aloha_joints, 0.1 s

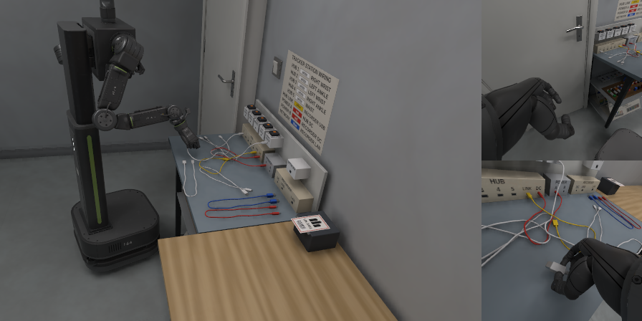R joints -35 14 19 129 3 -71 80, 304 -374 36, 30 27 -91, 26 -95 -19, 5, tips 15 26 91, 15 50 92, 6 38 53, -8 36 47, -18 35 43. L joints -49 39 44 131 93 -69 -8, 271 317 181, -14 -51 -85, -97 26 0, 15, tips 14 -20 90, 14 -58 91, 6 -37 62, -8 -34 56, -18 -33 50. Torso joints 780. Base. Camera -400 -1718 843, 52 70 -49, 83 -54 10
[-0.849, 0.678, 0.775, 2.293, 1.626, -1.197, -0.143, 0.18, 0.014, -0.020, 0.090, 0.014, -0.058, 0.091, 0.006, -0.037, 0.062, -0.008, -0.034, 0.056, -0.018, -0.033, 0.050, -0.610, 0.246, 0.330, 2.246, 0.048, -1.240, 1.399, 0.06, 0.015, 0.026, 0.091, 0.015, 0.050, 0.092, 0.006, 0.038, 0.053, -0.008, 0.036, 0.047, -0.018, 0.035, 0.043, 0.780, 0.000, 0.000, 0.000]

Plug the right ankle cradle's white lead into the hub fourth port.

[-0.848, 0.678, 0.774, 2.292, 1.627, -1.198, -0.144, 0.18, 0.015, -0.020, 0.090, 0.014, -0.059, 0.092, 0.006, -0.037, 0.061, -0.008, -0.034, 0.056, -0.018, -0.033, 0.050, -0.469, 0.098, 0.203, 2.185, -0.419, -1.341, 1.742, 0.00, 0.018, 0.049, 0.076, 0.020, 0.029, 0.076, 0.006, 0.037, 0.054, -0.008, 0.036, 0.046, -0.018, 0.034, 0.043, 0.780, 0.000, 0.000, 0.000]
